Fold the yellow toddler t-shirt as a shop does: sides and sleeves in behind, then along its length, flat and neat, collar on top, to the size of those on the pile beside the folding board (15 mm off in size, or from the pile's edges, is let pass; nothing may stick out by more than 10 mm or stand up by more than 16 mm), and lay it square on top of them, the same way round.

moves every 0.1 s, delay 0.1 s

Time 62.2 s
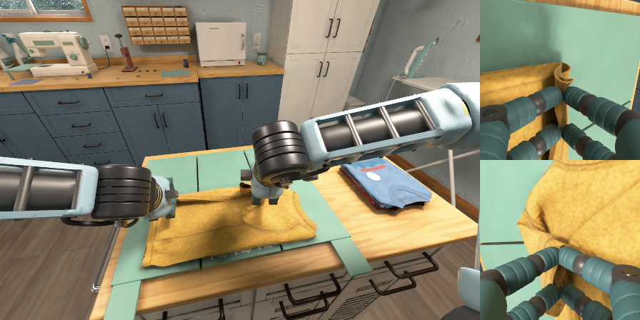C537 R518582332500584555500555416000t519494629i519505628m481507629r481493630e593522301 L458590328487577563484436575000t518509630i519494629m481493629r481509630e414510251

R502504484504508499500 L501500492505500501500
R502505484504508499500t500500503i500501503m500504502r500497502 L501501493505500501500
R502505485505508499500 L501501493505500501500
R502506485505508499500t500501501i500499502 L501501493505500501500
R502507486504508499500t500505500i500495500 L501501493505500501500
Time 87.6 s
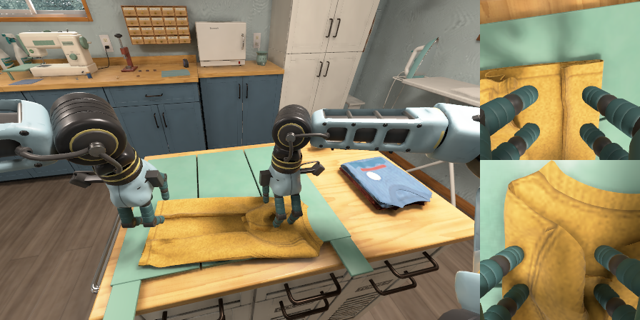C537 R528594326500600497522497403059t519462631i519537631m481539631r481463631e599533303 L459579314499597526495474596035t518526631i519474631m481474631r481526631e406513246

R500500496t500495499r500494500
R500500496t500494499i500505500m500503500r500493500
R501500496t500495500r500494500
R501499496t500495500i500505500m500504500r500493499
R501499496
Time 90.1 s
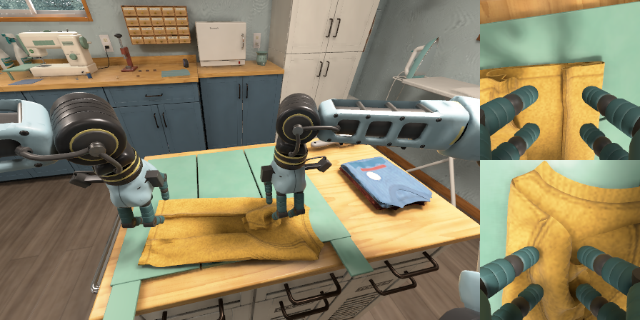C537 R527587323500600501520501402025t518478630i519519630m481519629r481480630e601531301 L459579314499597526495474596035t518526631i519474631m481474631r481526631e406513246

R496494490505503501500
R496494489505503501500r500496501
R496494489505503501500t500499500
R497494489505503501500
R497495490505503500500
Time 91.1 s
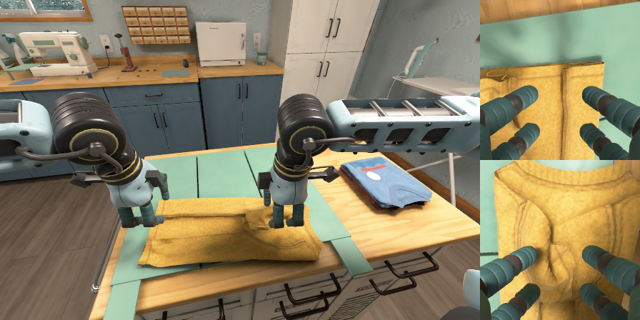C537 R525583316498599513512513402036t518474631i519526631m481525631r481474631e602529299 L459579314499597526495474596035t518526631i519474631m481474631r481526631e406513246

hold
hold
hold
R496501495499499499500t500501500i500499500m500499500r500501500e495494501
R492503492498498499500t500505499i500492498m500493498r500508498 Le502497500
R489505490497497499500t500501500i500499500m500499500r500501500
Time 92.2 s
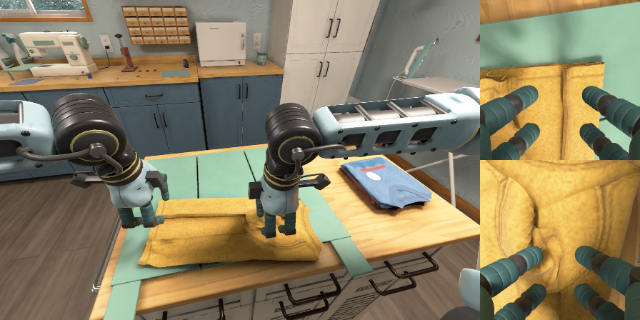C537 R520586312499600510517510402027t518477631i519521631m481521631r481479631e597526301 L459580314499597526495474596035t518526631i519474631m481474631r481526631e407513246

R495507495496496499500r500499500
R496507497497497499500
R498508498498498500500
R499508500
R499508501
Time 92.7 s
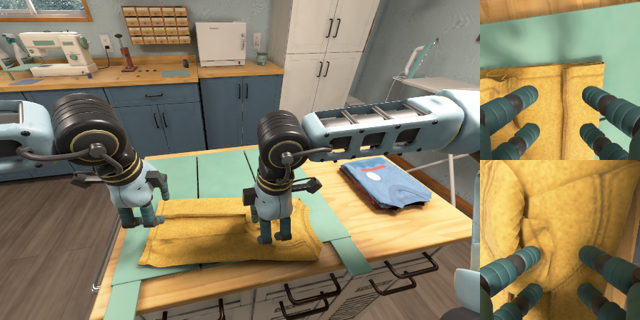C537 R518589310499600505522505403031t518477631i519523631m481523631r481476631e595527303 L459580314499597526495474596035t518526631i519474631m481474631r481526631e407513246

R499508502
R499506503
R499505503
R500504504
R499504504
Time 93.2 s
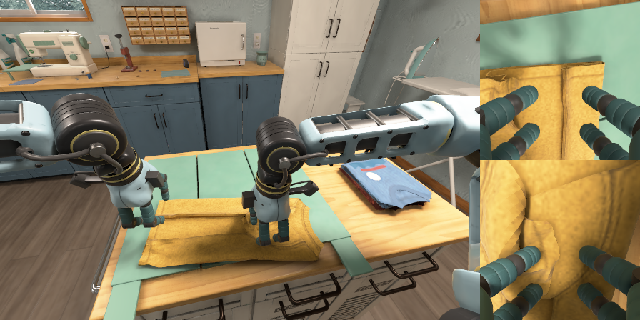C537 R518592311499600504522504403031t518477631i519523631m481523631r481476631e594528304 L459580314499597526495474596035t518526631i519474631m481474631r481526631e407513246

R499503504
R499503504
R499502505
R499501505499500499500
R499500504
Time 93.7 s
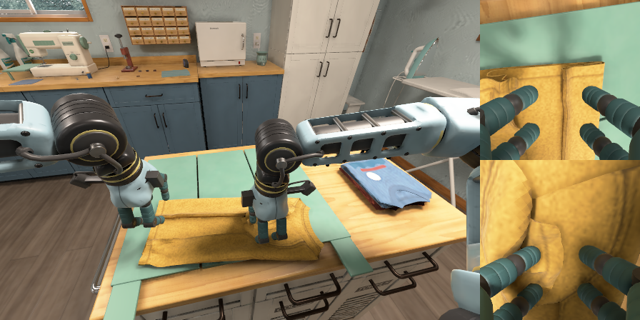C537 R518594313499600504522504403031t518477631i519523631m481523631r481476631e594529304 L459580314499597526495474596035t518526631i519474631m481474631r481526631e407513246

R499500502t500501500i500499500m500499500r500501500
Rt500506499i500491498m500491498r500509498
R500500500t500511497i500483495m500483495r500516495
R500500501t500517494i500475490m500475490r500524491
Rt500515494i500479491m500479491r500521491
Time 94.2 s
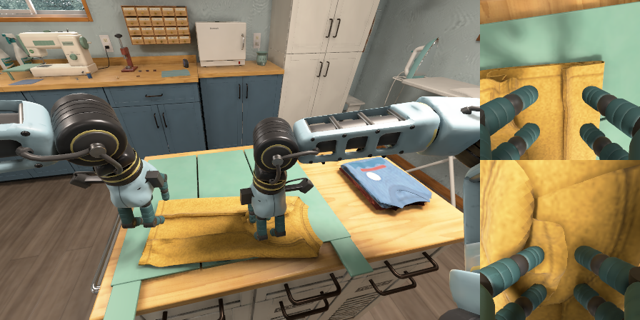C537 R517594315500600503522503403019t518482630i519517630m481517630r481483630e593529305 L459580314499597526495474596035t518526631i519474631m481474631r481526631e407513246

R499500501501500501500t500510496i500486494m500486494r500514494
Rt500504499i500495499m500493498r500507498
Rt500504500i500496500m500494499
R500499500501500500500t500503500i500497500m500495499r500505499
Rt500502501i500499501m500497500r500503500
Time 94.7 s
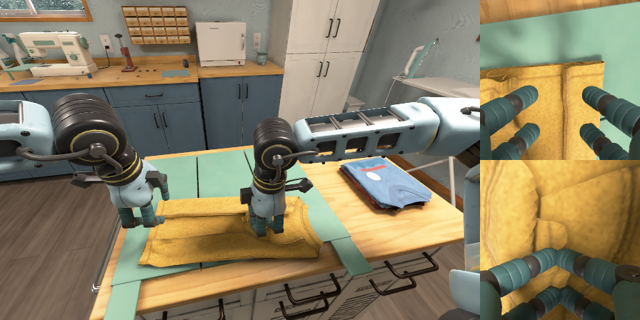C537 R517594315499600504522504403000t518492628i519504626m481506627r481494627e593529305 L459580314499597526495474596035t518526631i519474631m481474631r481526631e407513246

R500499500t500500501i500501502m500499501r500501501
Ri500503502m500501501r500499501
Rt500499501m500501501r500499501
Ri500503501m500502501r500498501
Rt500499501i500503501m500502501
Rm500502501r500498501
Rt500499501i500502501m500502501r500498501
Ri500502501m500502501
R500498499t500498500i500502501m500502501r500498501
R500496499t500496500i500505501m500505501r500496501
R501495499t500489501i500511501m500511501r500489501
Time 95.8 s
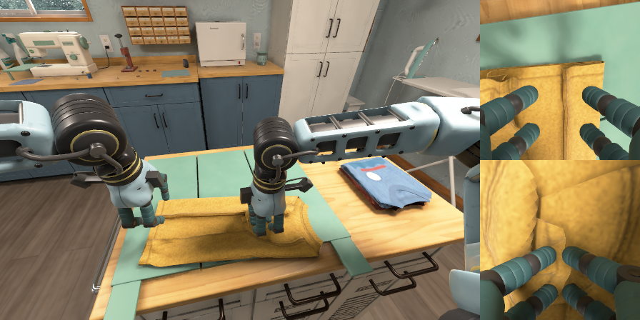C537 R517594316499600504522504403004t518489631i519510630m481510630r481490630e593529305 L459580314499597526495474596035t518526631i519474631m481474631r481526631e407513246

R502496497t500489501i500512501m500512501r500488501
R503497496499500500500
R505497494498500500500t500496500
R506498493497500499500
R507498493
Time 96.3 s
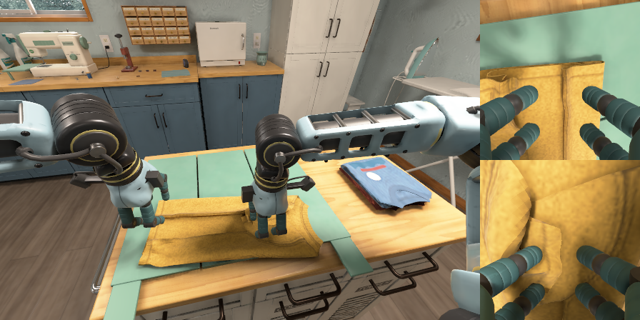C537 R518593315499600504522504403028t518478631i519522631m481522632r481478631e594529304 L459580314499597526495474596035t518526631i519474631m481474631r481526631e407513246

R506498493498499499500
R506498494498499500500
R504499495498500500500t500497500i500503500m500504500r500497500
R502500498498500500500
R501501500498500499500i500503500
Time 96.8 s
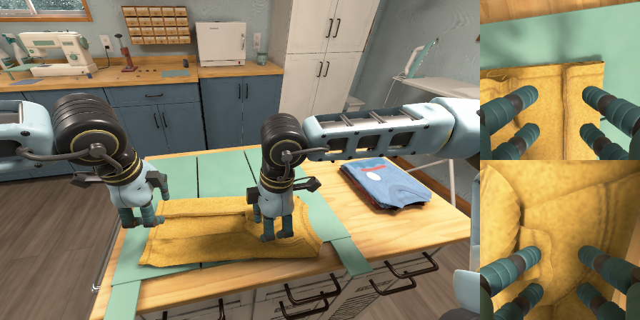C537 R520592313500600501523501403030t518477631i519523631m481523632r481477631e596530303 L459580314499597526495474596035t518526631i519474631m481474631r481526631e407513246

R500501501
R500501502m500500499
R499501502
R499502503501500500500
R499503504
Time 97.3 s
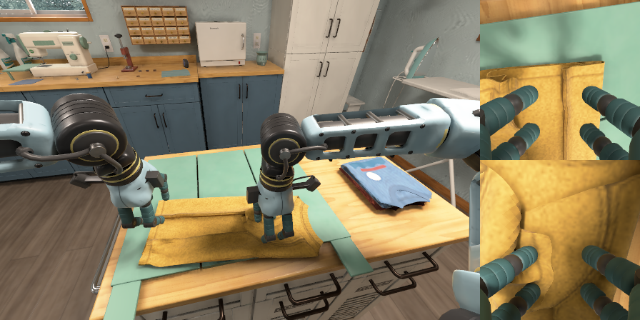C537 R521593313501600499523499403036t518474631i519526631m481526631r481474631e596530304 L459580314499597526495474596035t518526631i519474631m481474631r481526631e407513246

R499503505502500501500
R499503505502500501500
R499503505503500501500
R499503504
R499502503
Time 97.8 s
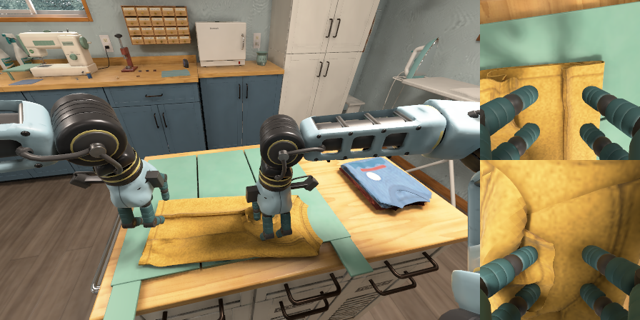C537 R520594315500600501523501403035t518474631i519526631m481526631r481474631e595530304 L459580314499597526495474596035t518526631i519474631m481474631r481526631e407513246

hold
hold
hold
hold
R499499500498500499500t500503499i500496499m500497500r500504499
R499499501496500499500t500505499i500492498m500493499r500508498
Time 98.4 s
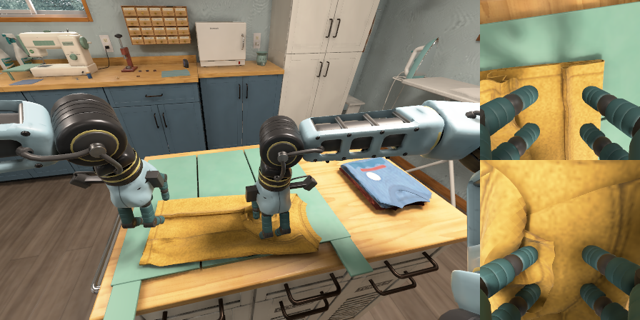C537 R520594316499600502523502403035t518474631i519526631m481526631r481474631e595530304 L459580314499597526495474596035t518526631i519474631m481474631r481526631e407513246

R499499502495500499500
R499499502t500504500i500494499r500506499
R499499503t500504499i500496499m500496499r500505499
R499499502499500500500i500496500m500496500
R500500502500500500500t500503500r500503500
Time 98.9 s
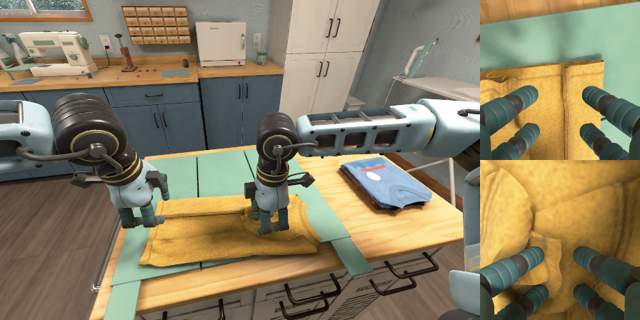C537 R519594317501600497523497403022t518480630i519518630m481519630r481482630e594531305 L459580314499597526495474596035t518526631i519474631m481474631r481526631e407513246

R500500502502500500500t500502500i500497500m500497500r500503500
R500501502505500501500t500502500
R499501501507500502500t500503500i500497500m500497500r500503500e502496496
R499501501507500501500
R499500501t500502500i500497500r500502500
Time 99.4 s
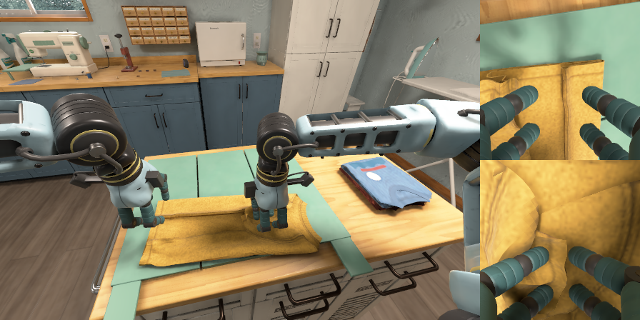C537 R519594319500600501523501403014t518484630i519514629m481515630r481486629e594530305 L459580314499597526495474596035t518526631i519474631m481474631r481526631e407513246

R500500502t500502500m500497500r500503500
R499500502t500502500i500497500
R499500502t500502500m500497499
R499500502t500502500i500497499m500497499r500502499
R500500501499500500500t500502500r500502500
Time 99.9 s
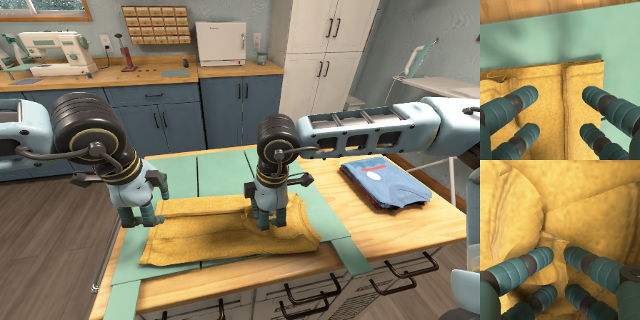C537 R519594320499600505523505403007t518488630i519511630m481512630r481490629e594529304 L459579314499597526495474596035t518526631i519474631m481474631r481526631e407513246

hold
Rt500501500i500498500m500498500r500502500
Rt500501500i500498500
Ri500498500
Rt500502500m500499500r500502500
Ri500498500m500498500
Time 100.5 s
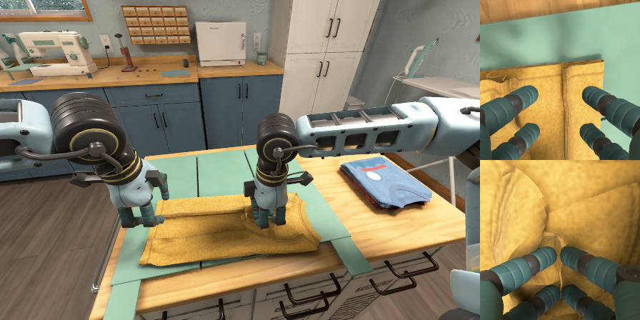C537 R519594320499600504523504403001t518490630i519508629m481509629r481493629e594529305 L459579314499597526495474596035t518526631i519474631m481474631r481526631e407513246

hold
Rt500502500i500498500
R500500500m500497499r500503499
hold
Rt500502499i500497499
hold
hold
Rt500505498i500493497m500492497r500508497
Rt500508497i500488495m500488495r500512495
Ri500488494m500487494r500512494
Rr500512494
Rt500508496
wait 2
R500498499500501500500
R500496498
R500495498
R500496498500501500500
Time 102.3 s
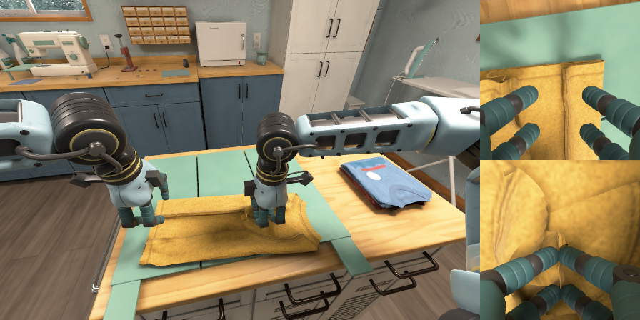C537 R519594320499600504522504403000t518492630i519506629m481508629r481494630e594529305 L459579314499597526495474596035t518526631i519474631m481474631r481526631e407512246

R500496498
R501496497500502500500
R501497496501504500500t500508497
R501497496501506500500
R501498495501507500500
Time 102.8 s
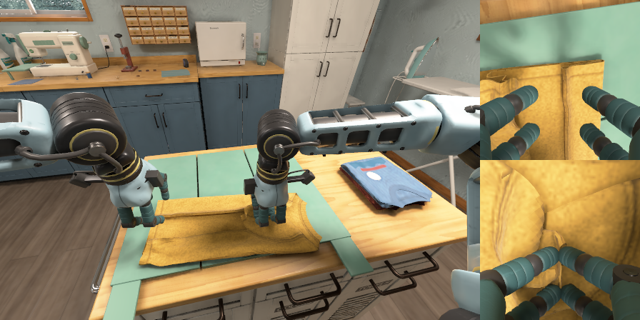C537 R519593320499600504520504402000t518492630i519506629m481508629r481494630e594529304 L459579314499597526495474596035t518526631i519474631m481474631r481526631e407512246

R501498495501507500500
R501498494502507500500r500513494
R501498493502507500500
R501498492502507500500
R501499493501506500500i500488494
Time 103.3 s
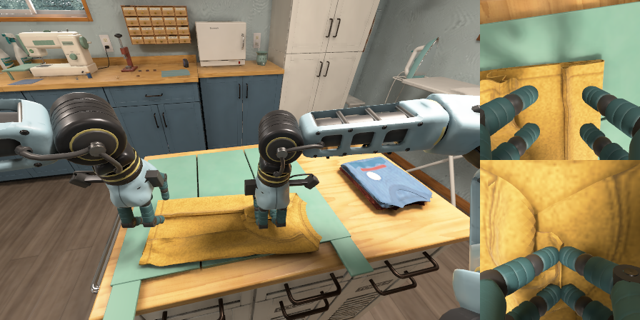C537 R520592318500600506511506401000t518492630i519507629m481508629r481494630e595528303 L459579314499597526495474596035t518526631i519474631m481474631r481526631e407513246

hold
hold
hold
R500499499
hold
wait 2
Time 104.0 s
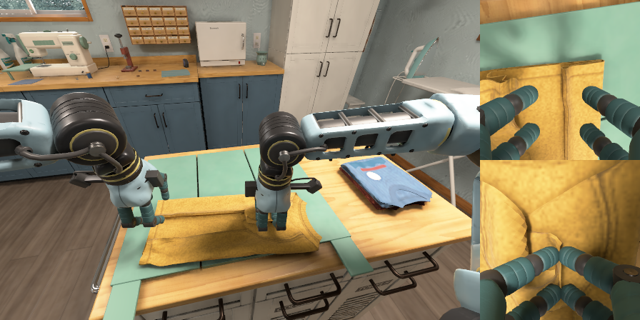C537 R520592317500600507505507400000t518492630i519506629m481508629r481494630e595528303 L459579314499597526495474596035t518526631i519474631m481474631r481526631e407513246

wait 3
R500499497501503500500
R501499495502506500500
R501499494502508500500
R502499494502509500500
R502499494502509500500
R501499493502510500500
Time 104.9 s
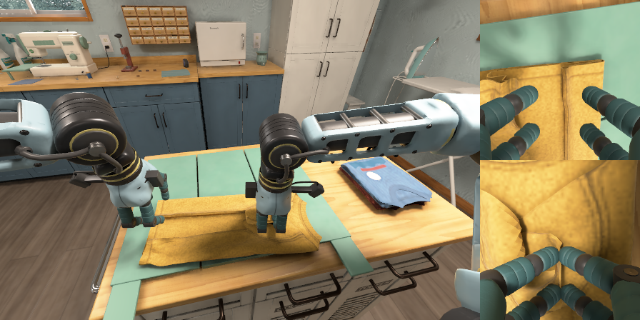C537 R520591315501600509498509400000t518492630i519506629m481508629r481494630e595527303 L459579314499597526495474596035t518526631i519474631m481474631r481526631e407513246

R501498493503510500500
R501499494503509500500
R501499494502509500500
R501499494502508499500
R501499495502508499500
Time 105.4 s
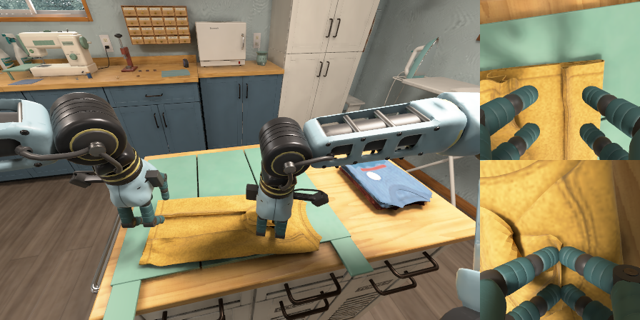C537 R521591313502599512485512402000t518492630i519506629m481508629r481494630e595526302 L459579314499597526495474596035t518526631i519474631m481474631r481526631e407513246

R501500495502507499500
R501500495502507500500
R501500495502507500500
R501500495502508500500
R501500495501508499500
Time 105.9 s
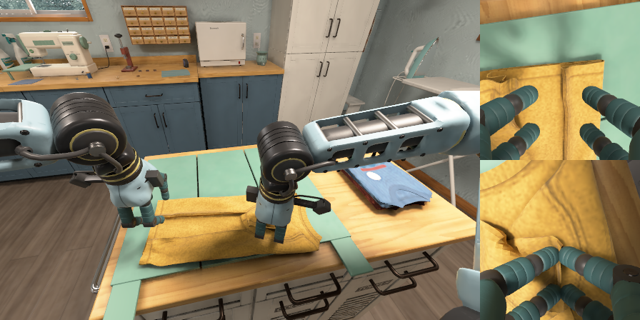C537 R521591312504599514475515404000t518492630i519506629m481508629r481494630e595525302 L459579314499597526495474596035t518526631i519474631m481474631r481526631e407513246

R501500495501508499500e496493499
R501500495501507499500
R501500496501505500500
R500500497501503500500
hold
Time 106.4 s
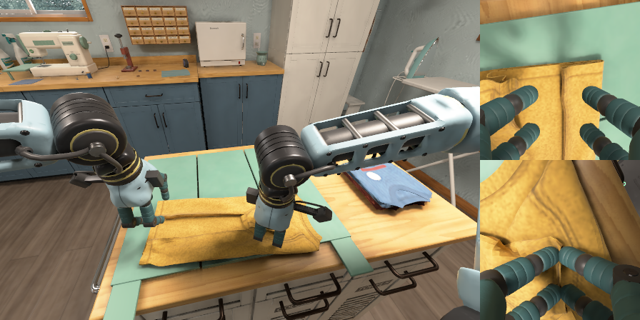C537 R522592310506599516466517408000t518492630i519506629m481508629r481494630e593523301 L459579314499597526495474596035t518526631i519474631m481474631r481526631e407513246

hold
hold
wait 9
R500499498501503500500
R500500497501507499500
R499500497501509499500
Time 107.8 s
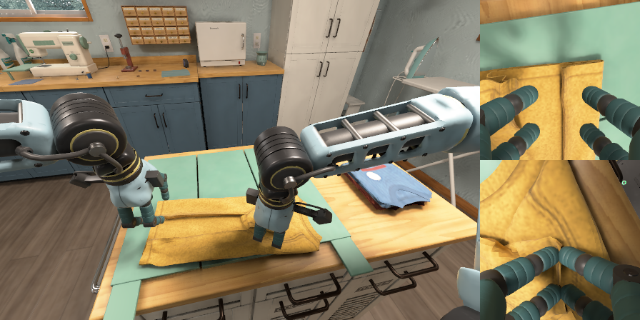C537 R522592310506598516464517408000t518492630i519506629m481508629r481494630e593523301 L459579314499597526495474596035t518526631i519474631m481474631r481526631e407513246

R499500496501511499500
R499500496502511499500
R499501496502511499500
R499501497502511499500
R499501497501510500500
